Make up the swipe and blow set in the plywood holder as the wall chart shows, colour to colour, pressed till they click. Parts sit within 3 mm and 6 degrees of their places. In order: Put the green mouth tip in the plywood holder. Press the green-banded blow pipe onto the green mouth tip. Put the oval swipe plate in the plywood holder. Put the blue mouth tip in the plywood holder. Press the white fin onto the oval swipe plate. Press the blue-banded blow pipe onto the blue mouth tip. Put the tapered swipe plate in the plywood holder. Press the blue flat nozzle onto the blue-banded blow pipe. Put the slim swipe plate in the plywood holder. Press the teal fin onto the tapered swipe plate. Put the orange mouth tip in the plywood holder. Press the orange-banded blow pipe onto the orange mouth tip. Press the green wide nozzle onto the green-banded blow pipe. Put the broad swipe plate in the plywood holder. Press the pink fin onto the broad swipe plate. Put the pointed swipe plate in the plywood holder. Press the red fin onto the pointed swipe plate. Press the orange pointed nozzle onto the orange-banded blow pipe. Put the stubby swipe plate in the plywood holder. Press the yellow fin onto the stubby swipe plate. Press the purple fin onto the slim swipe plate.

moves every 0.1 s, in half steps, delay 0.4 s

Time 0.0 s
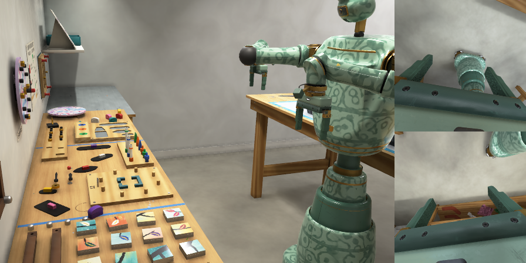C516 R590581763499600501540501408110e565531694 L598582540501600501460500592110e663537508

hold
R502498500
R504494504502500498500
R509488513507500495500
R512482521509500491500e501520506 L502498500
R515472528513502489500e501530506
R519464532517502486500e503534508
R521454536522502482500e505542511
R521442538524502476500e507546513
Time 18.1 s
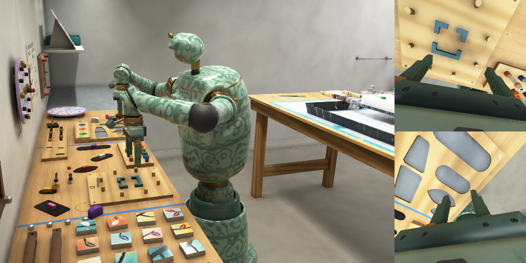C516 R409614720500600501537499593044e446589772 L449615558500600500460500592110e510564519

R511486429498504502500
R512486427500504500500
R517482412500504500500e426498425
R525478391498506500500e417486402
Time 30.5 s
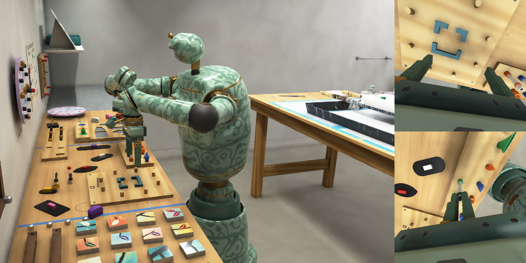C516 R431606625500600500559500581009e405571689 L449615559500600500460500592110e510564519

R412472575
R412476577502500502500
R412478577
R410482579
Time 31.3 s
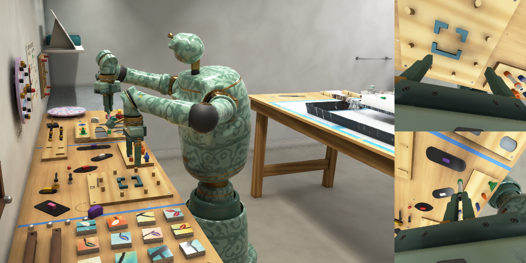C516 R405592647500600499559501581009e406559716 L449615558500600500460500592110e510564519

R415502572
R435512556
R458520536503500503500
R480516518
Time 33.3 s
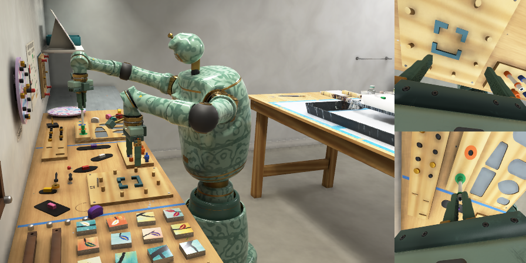C516 R369597678500600500559500581009e411559734 L449615559500600500460500592110e510564519

R497530503
R497530503
R497532503
hold
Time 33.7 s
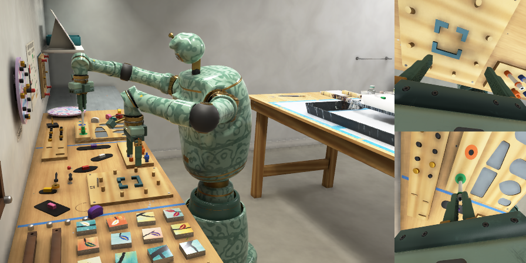C516 R369599678499600500559501581009e411560734 L450615559500600500460500592110e510564519

hold
hold
R497518503
R499504504
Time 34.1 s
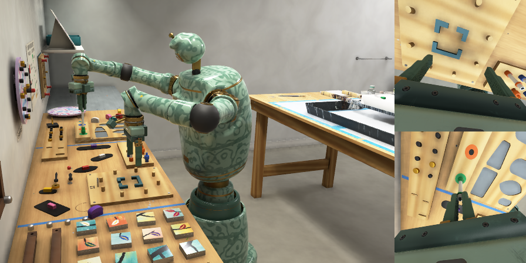C516 R369599678499600499559501581009e411560734 L450615558500600500460500592110e510564519

R500502502
R500500502500500500513
hold
hold
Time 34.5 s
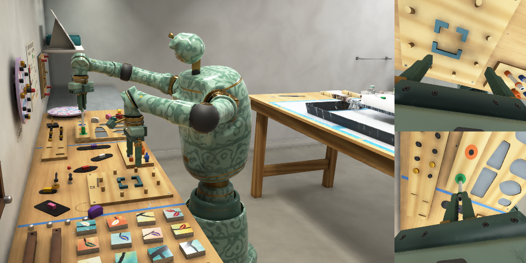C516 R369599678499600499559501581009e411560734 L450615558500600500460500592110e510564519

R502500500
R502494500502500500503
R502466498
R506438491500496498500
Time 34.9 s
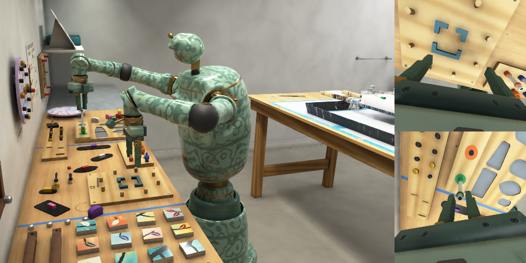C516 R368599678500600499559501581022e411560734 L449615559500600500460500592110e510564519

R527442459500478498500
R549466423502458498500
R562498403502438498500
R563522399500426500500
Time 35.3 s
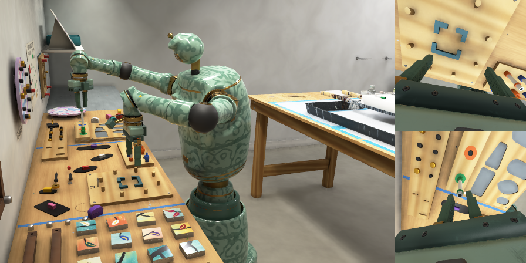C516 R368596678500600500559500581025e411558734 L449615559500600500460500592110e510564519

R562538403498420500500
R561546405498418500500
R559552404500416500500
R559556404500418500500
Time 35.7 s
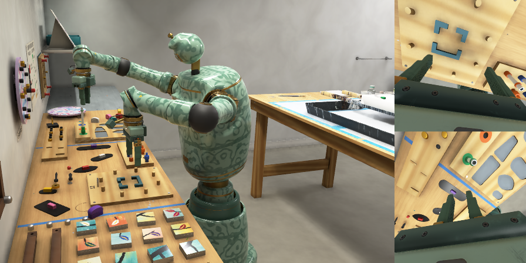C516 R379589661501600502527498596025e409552724 L449615558500600500460500592110e510564519

R557562406498424500500
R556568410498432500500
R552574417498444500500
R546578426498458500500
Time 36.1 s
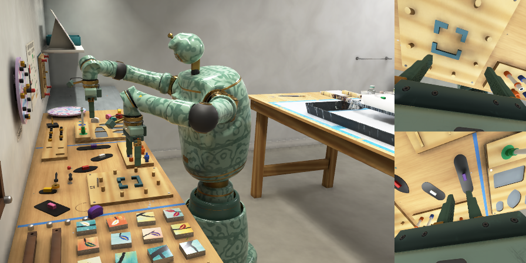C516 R390598643500600502473498596025e406555711 L449615559500600500460500592110e510564519

R531574451498474500500
R515562477498488500500
R504536493
hold
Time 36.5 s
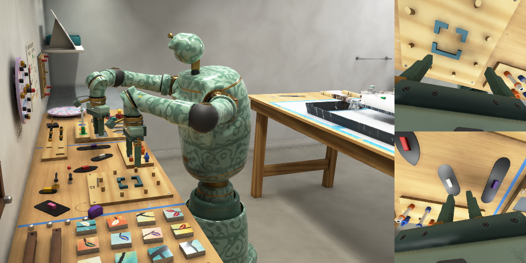C516 R403614622499600502427498569025e405561694 L449615558500600500460500592110e510564519

hold
R502498500
R502502500
R500514502
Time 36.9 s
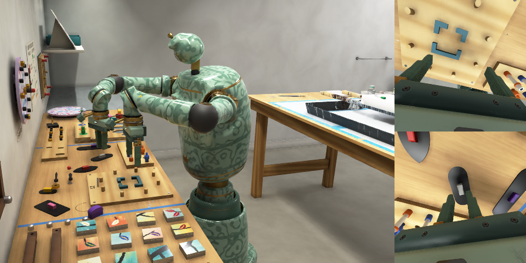C516 R406625617500600502422499562025e406569688 L449615559500600500460500592110e510564519

R497528503
R497536503498498500500
R500534502
R502524500498500500500
R502512500
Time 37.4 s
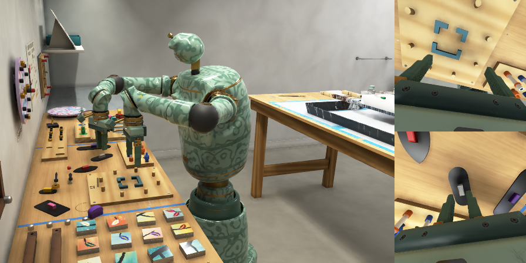C516 R406626616499600501422499562025e405569688 L449615558500600500460500592110e510564519

R500504500
hold
hold
R502498500500500500475
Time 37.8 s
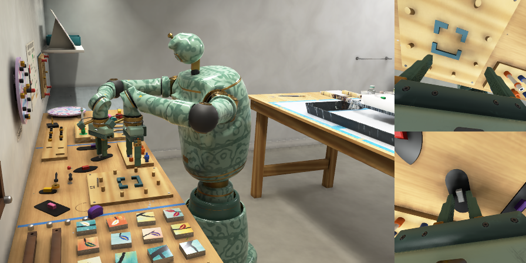C516 R405633617500600500421500562025e405574688 L449615559500600500460500592110e510564519

hold
hold
hold
hold
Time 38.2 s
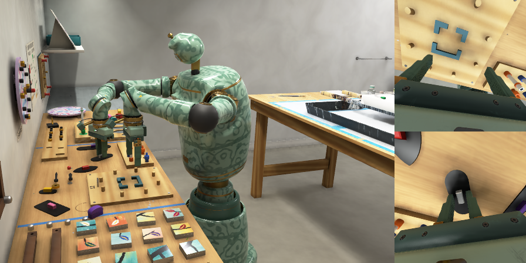C516 R405634617500600500421500562025e405574689 L449615558500600500460500592110e510564519

hold
R500470502
R500442510e498474510
R500432547500504500500
R500438586500510500500
R498452614500516500500
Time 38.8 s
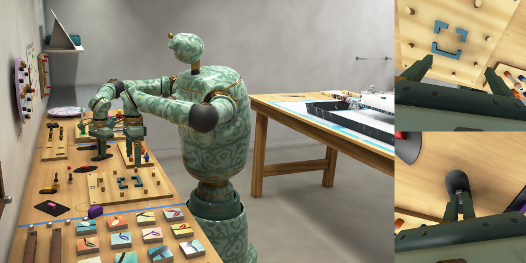C516 R405633617500600500421500562011e405574688 L449615558500600500460500592110e510564519

R497470628500520500500
R498482633502522498500
R500490633502524498500
R500494633502526498500
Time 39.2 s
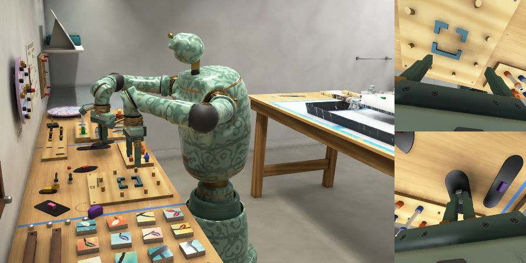C516 R405620629499600499424500565011e404568698 L449615558500600500460500592110e510564519

R500498635502526498500
R498502635502526500500
R498506635502528500500
R500510635502526498500
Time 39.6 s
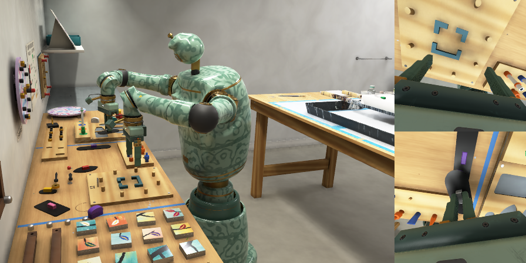C516 R405616657499600499436500577011e407566726 L449615558500600500460500592110e510564519

R500514635502524498500
R499518631502520500500
R498524622502518500500
R500532596502512500500
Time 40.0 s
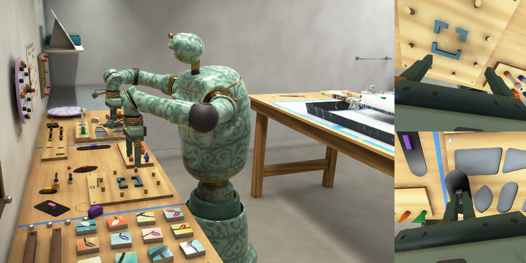C516 R405617686499600499453500588011e420568753 L449615559500600500460500592110e510564519

R500534566502508500500
R499522533
hold
hold
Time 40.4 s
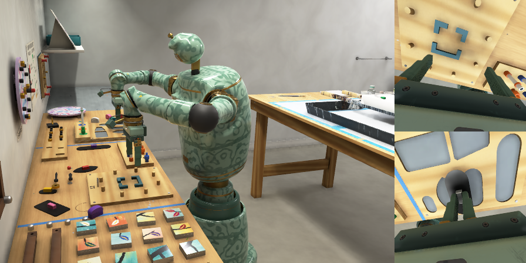C516 R404621712500600499466501594011e441572771 L449615559500600500460500592110e510564519

hold
R502508500
R502518500
R502520500500498500500
R500516500
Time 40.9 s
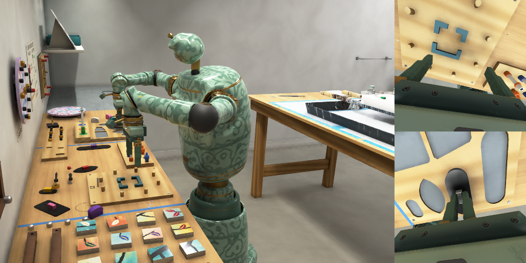C516 R404625718499600500468500595011e448573775 L449615559500600500460500592110e510564519

R500512500
R500510500
R502508500
R502506500
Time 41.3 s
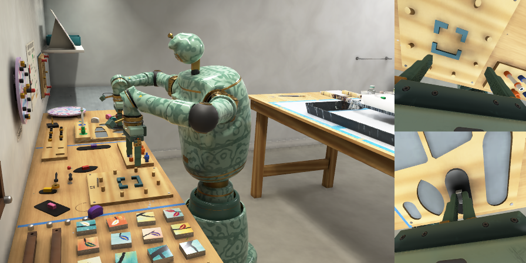C516 R405628718499600500467500595011e448573775 L449615559500600500460500592110e510564519

R502504500
hold
R500504500500500500500
hold
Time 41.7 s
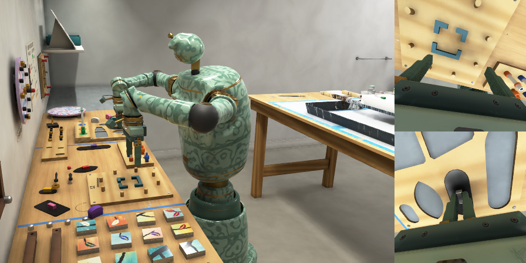C516 R404631718499600500467500595011e448573775 L449615559500600500460500592110e510564519

hold
R500500500
R500498500500500500513
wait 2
R502498500
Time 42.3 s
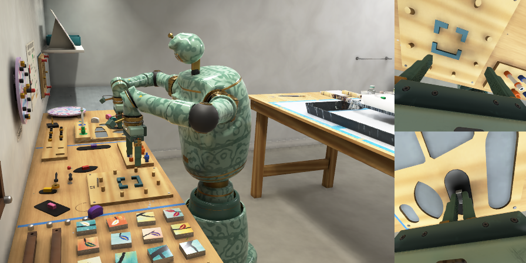C516 R404631718500600500467500594011e448573775 L450615559500600500460500592110e510564519

R502492500500500500508 L497500497
R502466498 L480500479
R507440487 L459500461
R523442448 L436504437
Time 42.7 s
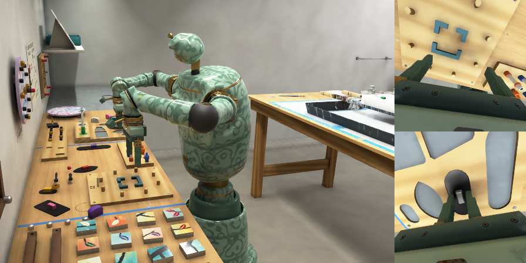C516 R404631718500600500467500594024e448573775 L449615559500600500460500592110e510564519

R540458406 L421506422
R549474386e415484447 L427506429
R552482382 L444506447
R554484383 L471502471
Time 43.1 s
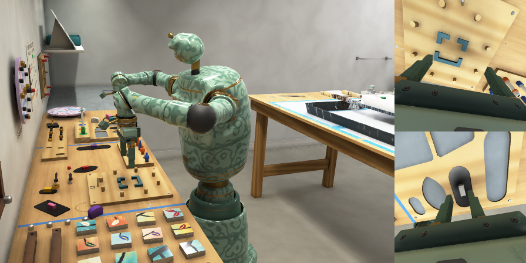C516 R406622716500600500467500595032e448572775 L443615553500600500460500592110e508565519

R556486381 L492500490
R554488381
R555490379
R555492379e434490361 L500498500500500500500
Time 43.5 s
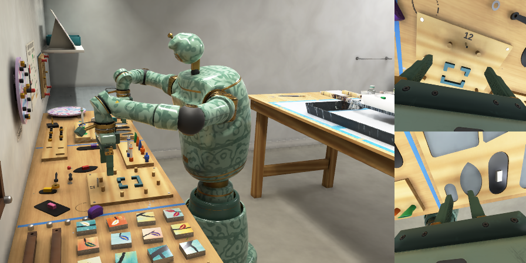C516 R416617692499600501467499594032e431569764 L429617539501600501460500592110e500567522

R556492381
R556492381
R555494379
R555496379
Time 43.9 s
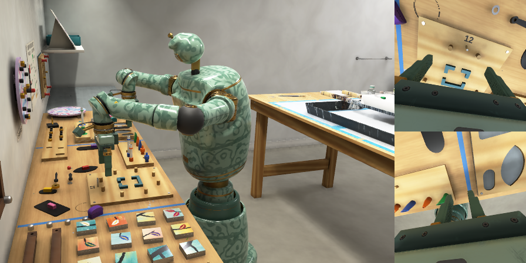C516 R425614669499600501467499594032e412567739 L429617539500600500460500592110e499567522

R554498381
R554498381
R554500381
R554504381
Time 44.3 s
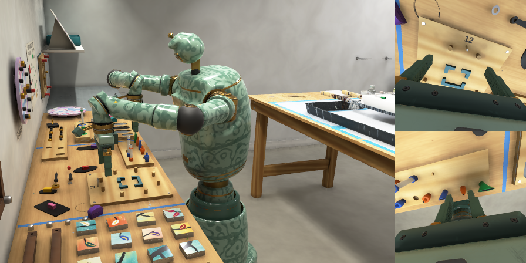C516 R438613641499600502467498594032e404565707 L429617539500600500460500592110e499567522

R550510388496500499500
R539518414
R526526446
R512520474
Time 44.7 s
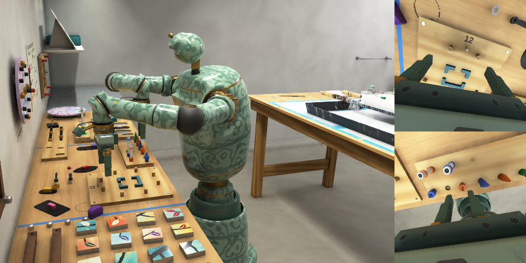C516 R447612618499600502467498594032e409564678 L429617539500600500460500592110e499567522

hold
hold
hold
hold
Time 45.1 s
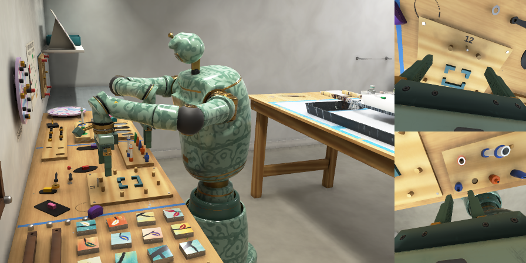C516 R456617599500600501467499594032e418565660 L429617539500600500460500592110e499567522

R496518501
R494538501
R496548501
R500546502500500498500
R500532500
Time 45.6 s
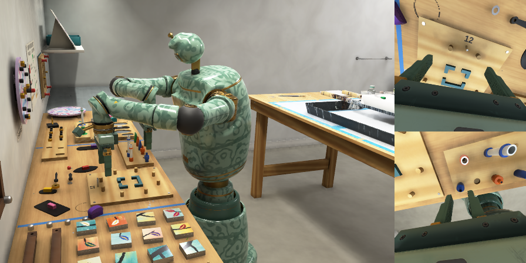C516 R456617599500600500467500594032e418566660 L429617539500600500460500592110e499567522

R500518500
hold
hold
R502498500500500500468
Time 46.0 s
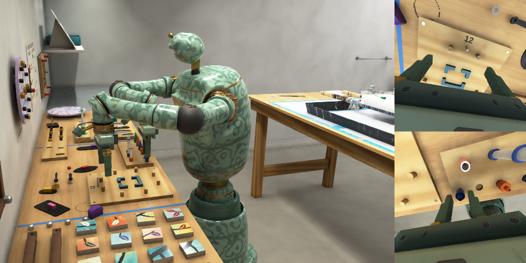C516 R455626599500600500467500594032e417572660 L429617539500600500460500592110e499567522

hold
hold
hold
hold
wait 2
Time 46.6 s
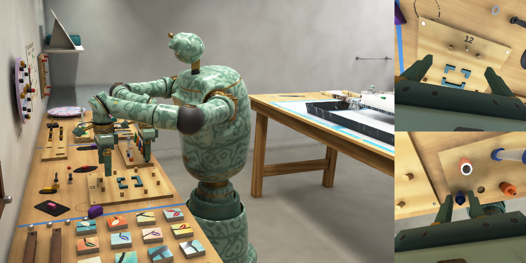C516 R455629599501600500467500594032e417574660 L429617539500600500460500592110e499567522

hold
R500474502
R496448509e494474507
R485434534500500502500
R470434563
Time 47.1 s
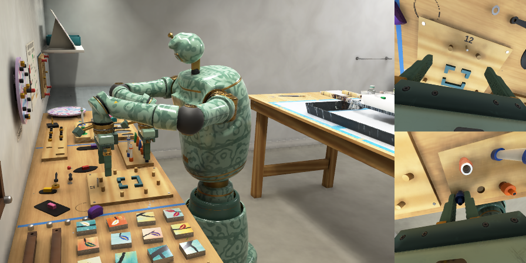C516 R455629599501600500467500594018e417574660 L429617539500600500460500592110e499567522

R452450590
R440470608500500500500
R434484617
R432490616
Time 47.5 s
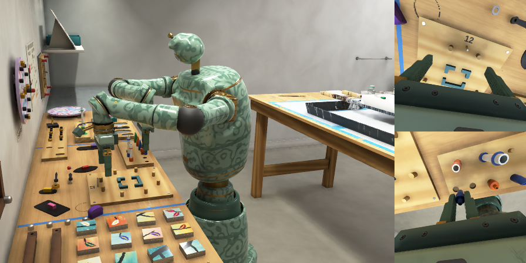C516 R453620602500600500467500594018e416569663 L429617539500600500460500592110e499567522

R430494616
R427496613
R423498612
R421500610
